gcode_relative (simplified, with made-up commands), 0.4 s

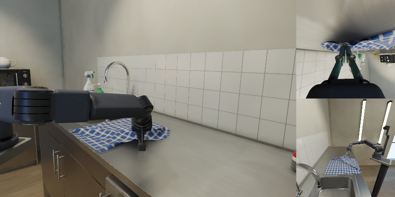R 545 217 969, -13 73 -67, -98 -19 -2, 2. Camera 641 -544 1247, -9 98 -17, 100 9 2

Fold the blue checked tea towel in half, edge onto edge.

G91 G1 X-14.0 Y41.2 Z45.7 A-19.2 B-7.9 C2.3 S0.2
